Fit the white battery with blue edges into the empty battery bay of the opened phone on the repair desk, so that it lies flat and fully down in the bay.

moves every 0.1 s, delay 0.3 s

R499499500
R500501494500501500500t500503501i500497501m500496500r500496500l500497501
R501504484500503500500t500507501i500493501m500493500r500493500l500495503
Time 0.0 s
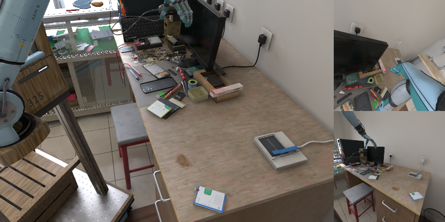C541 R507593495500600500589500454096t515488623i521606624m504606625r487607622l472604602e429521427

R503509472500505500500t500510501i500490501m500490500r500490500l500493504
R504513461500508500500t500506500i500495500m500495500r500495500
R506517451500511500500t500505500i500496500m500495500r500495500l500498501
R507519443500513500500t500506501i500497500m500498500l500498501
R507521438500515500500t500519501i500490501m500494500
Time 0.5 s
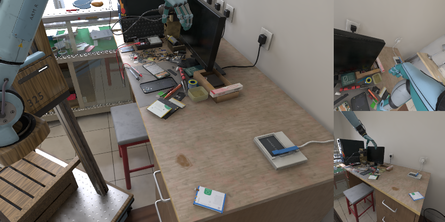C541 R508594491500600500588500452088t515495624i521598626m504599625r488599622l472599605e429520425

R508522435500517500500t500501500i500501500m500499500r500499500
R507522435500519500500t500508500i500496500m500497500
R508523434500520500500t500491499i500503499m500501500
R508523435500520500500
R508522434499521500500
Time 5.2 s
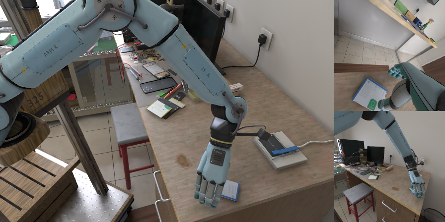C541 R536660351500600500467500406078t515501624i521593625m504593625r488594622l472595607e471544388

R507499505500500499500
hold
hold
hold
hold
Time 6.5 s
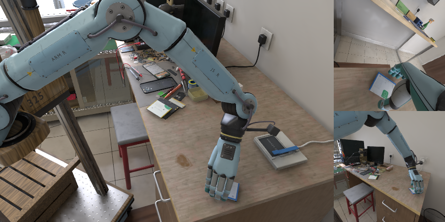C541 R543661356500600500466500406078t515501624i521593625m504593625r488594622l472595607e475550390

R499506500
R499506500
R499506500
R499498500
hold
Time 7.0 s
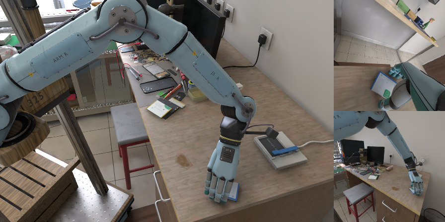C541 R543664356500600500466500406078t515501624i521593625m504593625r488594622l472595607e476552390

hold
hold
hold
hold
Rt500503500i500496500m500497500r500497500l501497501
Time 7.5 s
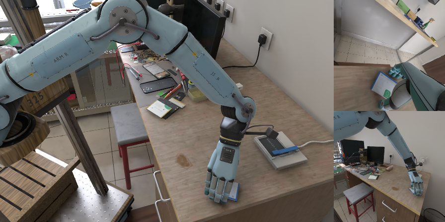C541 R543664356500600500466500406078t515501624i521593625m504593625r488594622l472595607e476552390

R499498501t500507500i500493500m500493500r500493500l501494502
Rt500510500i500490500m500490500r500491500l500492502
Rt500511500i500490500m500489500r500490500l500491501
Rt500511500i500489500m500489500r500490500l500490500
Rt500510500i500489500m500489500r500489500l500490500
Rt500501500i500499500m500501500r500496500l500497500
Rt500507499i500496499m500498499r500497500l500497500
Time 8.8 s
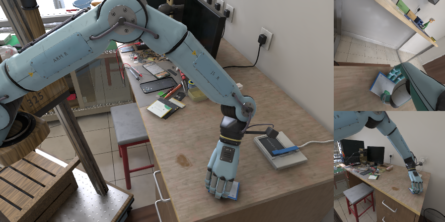C541 R543664356500600500466500406046t515516624i521576625m504578625r488572622l472575609e476552390

Rt501516497m500494499
hold
Rt501517497i500492499
hold
R499500500
R499495501
R498489503
R497478509500498500500
R494469515500496500500
R491465527500491499500
R486465538500486499500
R483471548500482499500
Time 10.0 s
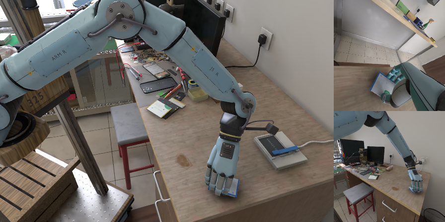C541 R542660358500600500467500406045t515517624i521576625m504579626r488572622l472574609e475550391

R481478554500479499500
R480487556500477500500
R481492555500477499500e474478521
R481496553500477499500e476482519
R482498551500477499500e477484518
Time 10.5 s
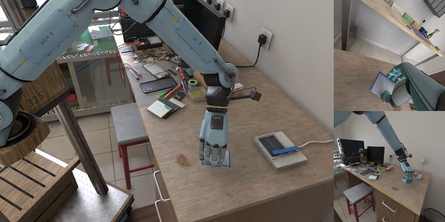C541 R536648375501600500489500401045t515517624i521576625m504579626r488572622l472574609e464537399

R483498550500476499500e478486518
R483499548500476499500e479487517
R484498546500476499500
R484499545500477499500
R484498544500477499500
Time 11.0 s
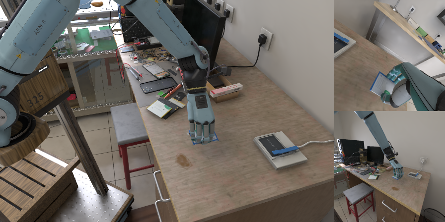C541 R529647396502600501522500403045t515517624i521576625m504579626r488572622l472574609e454529407

R484499544500477499500
R484499543500476499500
R485499543500476499500
R485499542500476499500
R485498542501477499500
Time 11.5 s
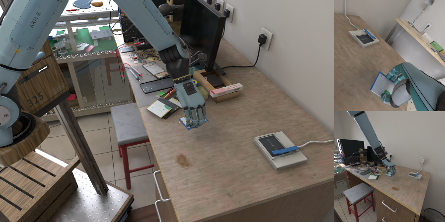C541 R522647414503600501553499415045t515517624i521576625m504579626r488572622l472574609e445525413

R485498542501477499500
R485499541500477499500
R485499542500476499500
R485499542500476499500
R486498542500476499500
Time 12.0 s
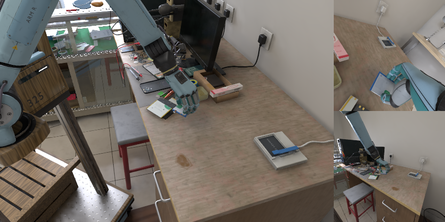C541 R516647432504600503578499438045t515517624i521576625m504579626r488572622l472574609e438522418

R485499542500477499500
R485499542500477499500
R485499543501477499500
R485498544501476499500
R484498544501476499500
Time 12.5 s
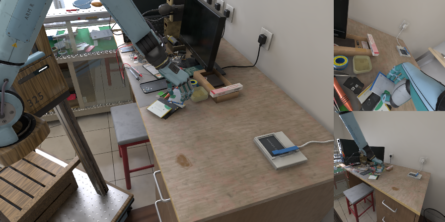C541 R510647449504600503595497467045t515517624i521576625m504579626r488572622l472574609e433521422

R484498545500476499500
R484499546500477499500
R484499548500477499500
R483499549500477499500
R482499550500477499500
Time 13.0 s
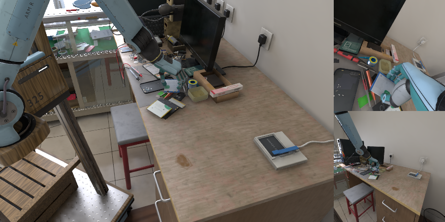C541 R504647467504600505600496501045t515517624i521576625m504579626r488572622l472574609e430520425

R481499553501476499500
R481499556501476499500
R480499559501477499500
R480500561500479499500
R479503561500482499500
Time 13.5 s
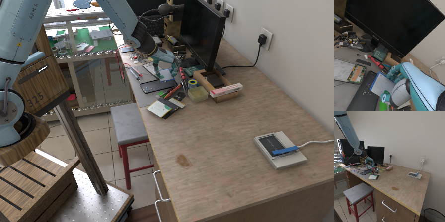C541 R496647488503600506594495534045t515517624i521576625m504579626r488572622l472574609e430522428

R480507557500487500500e503518523
R482510551e508520520
R486513542e510520518
R488516534e512520516
R491516525e511518513
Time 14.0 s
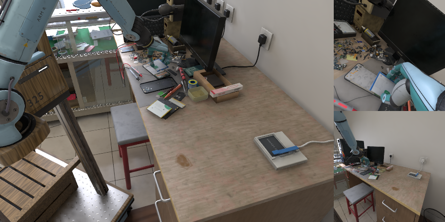C541 R488649512502600507582494557045t515517624i521576625m504579626r488572622l472574609e430528436

R494516517
R496513510
R498510505
R499507502
R499505500
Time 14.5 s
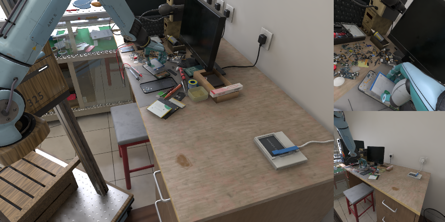C541 R484656524502600507581495558045t515517624i521576625m504579626r488572622l472574609e434536443

hold
R499501499
hold
hold
hold
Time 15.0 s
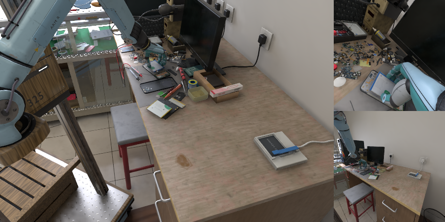C541 R483659525502600507581494558045t515517624i521576625m504579626r488572622l472574609e436538444

R499500499
R500502499
R500504499500501500500
R500504499
R499504499
R499502498
R499502497499500500500
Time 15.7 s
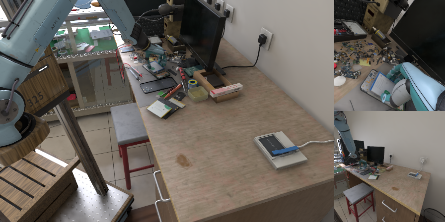C541 R484660525502600507582495558045t515517624i521576625m504579626r488572622l472574609e437539444

R499502498496500500500
R499502500495500501500e488502511
R499501502495500501500
R499501502496500501500
R499500501497500500500
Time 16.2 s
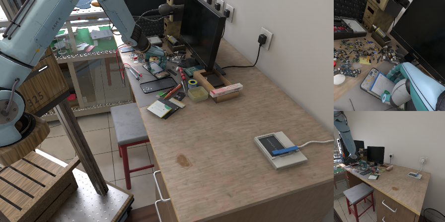C541 R484662524502600506582495557045t515517624i521576625m504579626r488572622l472574609e437540445

R499500500
R499500500
hold
hold
hold
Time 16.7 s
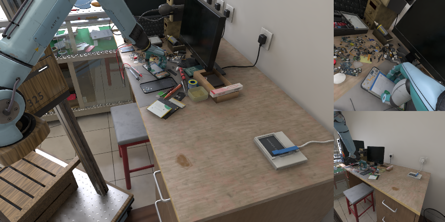C541 R484662524501600500582499557045t515517624i521576625m504579626r488572622l472574609e434541448

Rt501512498i500495499m500496499r500503500l500503500
Rt501501500i500503500m500502499r500509500l500508501
Rt501491500i500510500m500508499r500514500l500514500
Rt500488500i500511500m500508500r500512500l501510500
Rt500487500i500511500
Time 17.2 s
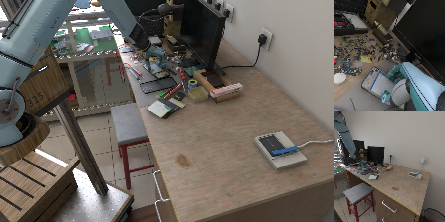C541 R484663524501600500582500557045t515517624i521576625m504579626r488572622l472574609e434541448

Rt500494500i500508500r500503500l500503499
Rt500499500i500501500
Rt500501500
R499496500
R499492500
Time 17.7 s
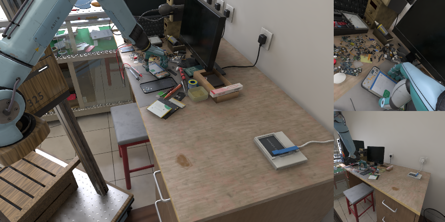C541 R484663524501600500582499557068t515505624i521589625m504587625r488588622l473588610e434541448

R499486499
R499479499e502489487
R497470498e501483482
R495463496
R490458494
R488456491
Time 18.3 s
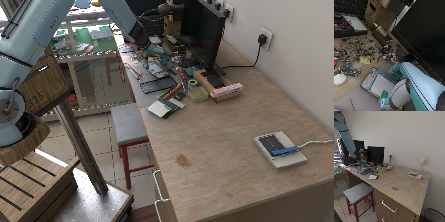C541 R483659524501600500582499557067t515506624i521588625m504587625r488588622l473588610e434539446

R486459490
R485466490
R489477492
R493487496
hold
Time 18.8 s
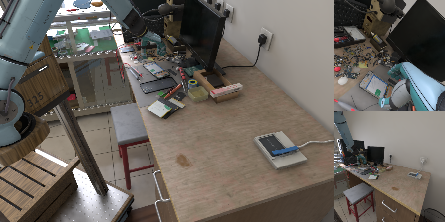C541 R480643522501600500582499557067t515506624i521588625m504587625r488588622l473588610e432529437

hold
hold
hold
hold
hold
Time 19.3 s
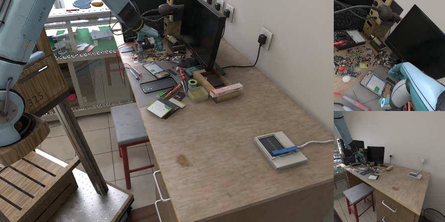C541 R478638520501600500582499557067t515506624i521588625m504587625r488588622l473588610e430525433

hold
hold
hold
hold
hold
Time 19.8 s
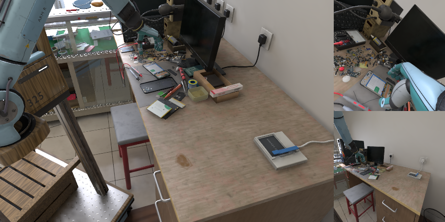C541 R478638520501600500582499557067t515506624i521588625m504587625r488588622l473588610e430525433

hold
hold
hold
hold
hold
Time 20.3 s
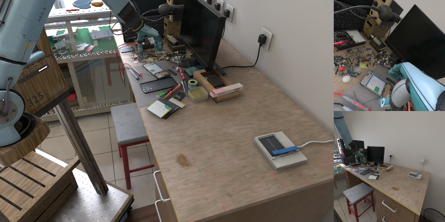C541 R478638520501600500582499557067t515506624i521588625m504587625r488588622l473588610e430525433

done
